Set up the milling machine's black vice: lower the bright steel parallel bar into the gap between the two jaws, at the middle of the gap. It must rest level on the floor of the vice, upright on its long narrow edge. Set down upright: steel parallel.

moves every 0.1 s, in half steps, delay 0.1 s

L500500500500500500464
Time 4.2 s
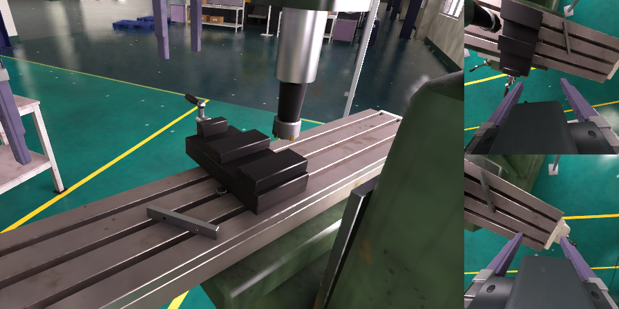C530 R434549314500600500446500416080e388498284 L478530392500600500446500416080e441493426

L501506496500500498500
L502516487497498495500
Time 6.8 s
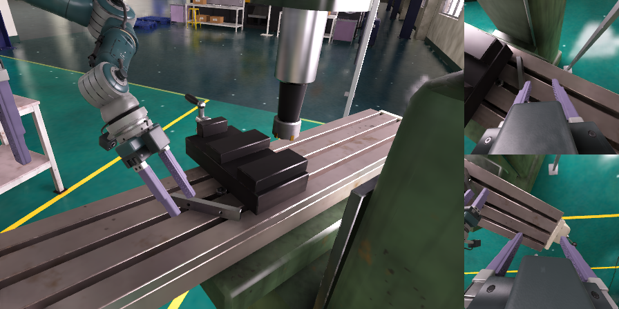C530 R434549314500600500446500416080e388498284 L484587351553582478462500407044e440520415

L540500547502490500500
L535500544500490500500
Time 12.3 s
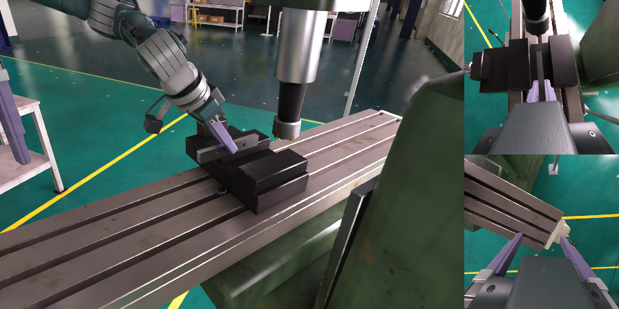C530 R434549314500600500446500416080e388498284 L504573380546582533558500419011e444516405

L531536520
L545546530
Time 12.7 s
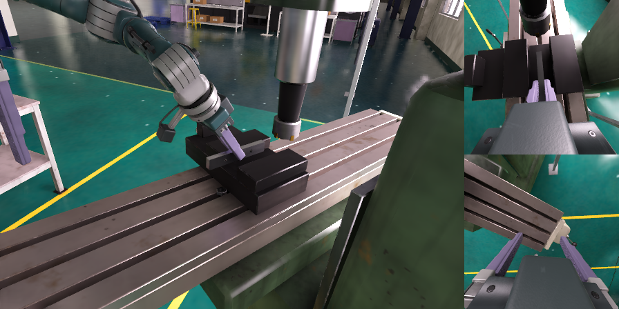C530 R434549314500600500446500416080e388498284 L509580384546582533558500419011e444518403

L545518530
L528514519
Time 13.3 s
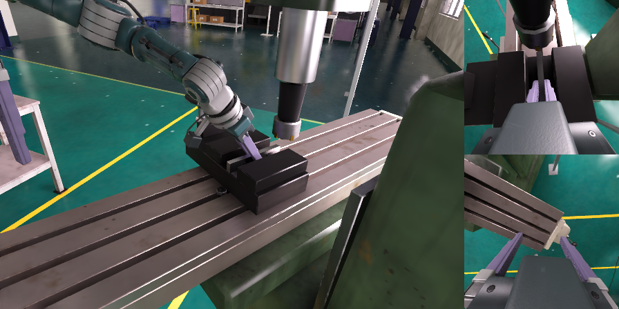C530 R434549314500600500446500416080e388498284 L519585390546582533558500419011e444519395

L500502502500500500510
hold
hold
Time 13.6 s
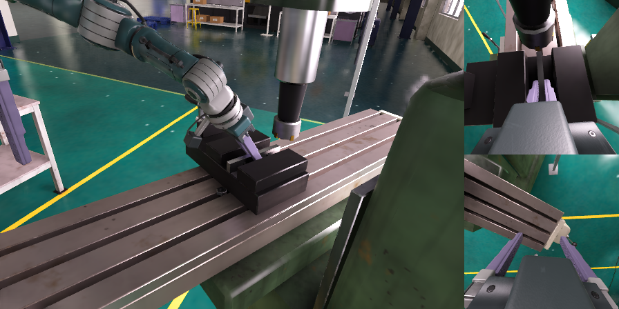C530 R434549314500600500446500416080e388498284 L519585390546582533558500419011e444519395

L500502500
hold
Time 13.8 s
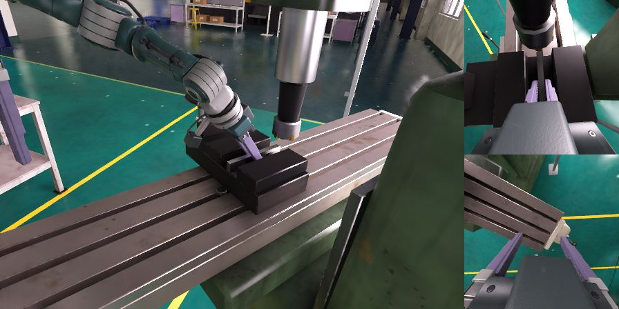C530 R434549314500600500446500416080e388498284 L519585391546582533558500419019e444519395

hold
hold
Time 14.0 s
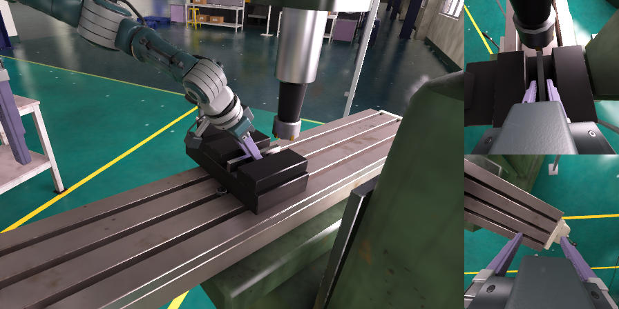C530 R434549314500600500446500416080e388498284 L519585390546582534558500419021e444519395

hold
L498492498
L493480495
L488462490
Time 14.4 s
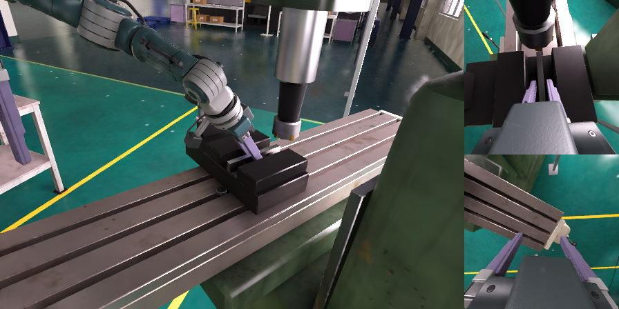C530 R434549314500600500446500416080e388498284 L519585390546582533558500419021e444519395

L478446484
L469436476
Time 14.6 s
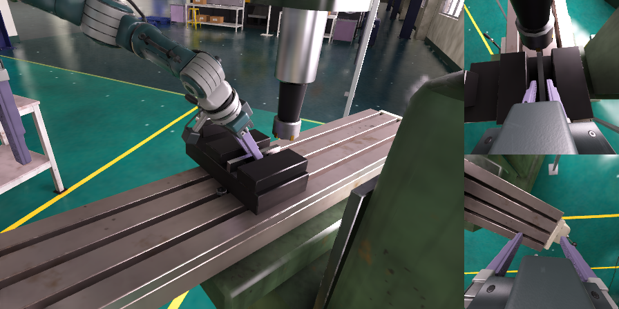C530 R434549314500600500446500416080e388498284 L517581389546582534558500419021e444518399

L457430470
L457436468e505474524
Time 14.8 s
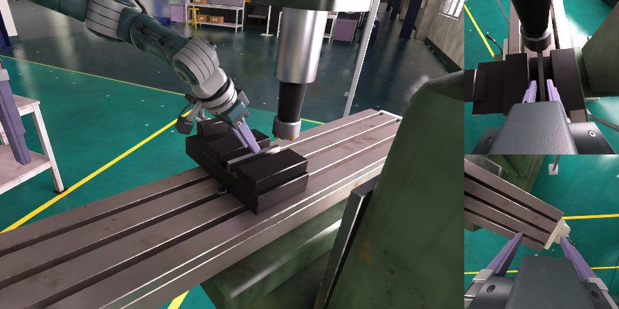C530 R434549314500600500446500416080e388498284 L514575387547582533558500419021e445516403

L460446474
L469464480
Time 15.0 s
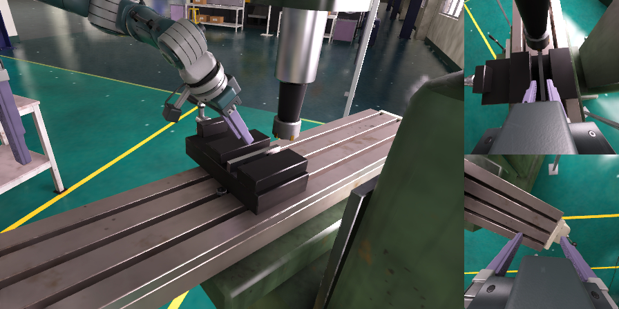C530 R434549314500600500446500416080e388498284 L510568384547582533558500419021e445513406

L481478486
L493490493
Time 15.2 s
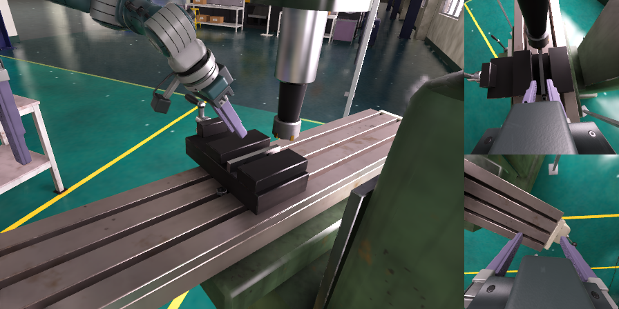C530 R434549314500600500446500416080e388498284 L507564382547582533558500419021e446512407

hold
hold
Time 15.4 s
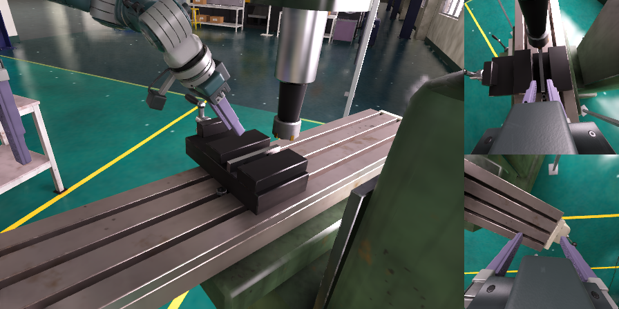C530 R434549314500600500446500416080e388498284 L506563381547582533558500419021e446511406

hold
hold
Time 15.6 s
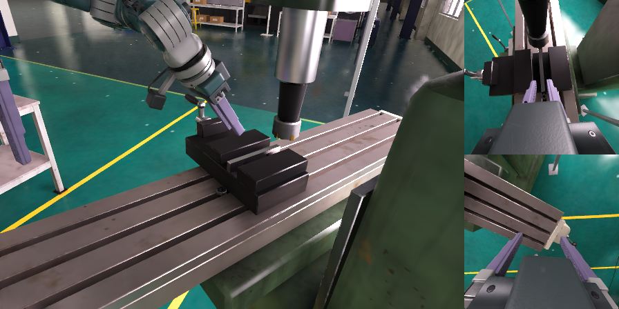C530 R434549314500600500446500416080e388498284 L506563381546582534558500419021e446511406

hold
hold
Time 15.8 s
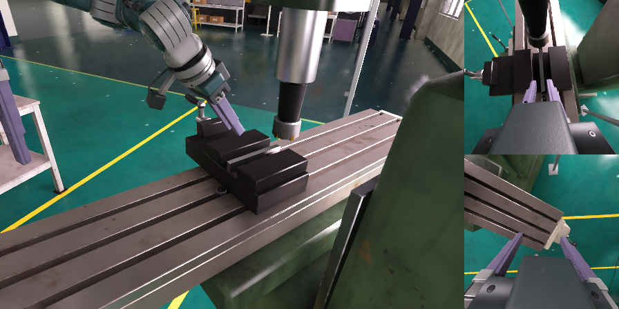C530 R434549314500600500446500416080e388498284 L506563381546582534558500419021e446511406

hold
hold
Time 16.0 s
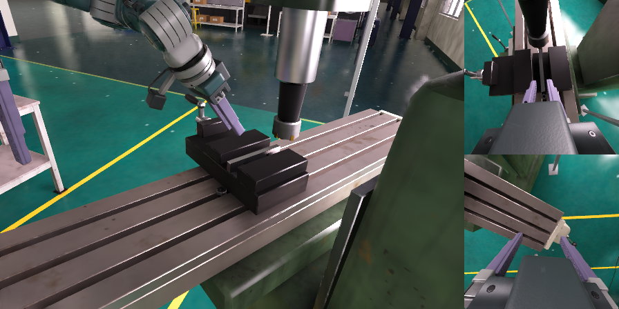C530 R434549314500600500446500416080e388498284 L506563381546582533558500419021e446511406

hold
hold
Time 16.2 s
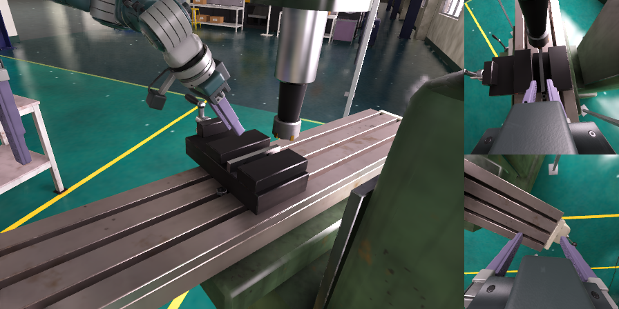C530 R434549314500600500446500416080e388498284 L506563381546582533558500419021e446511406

done
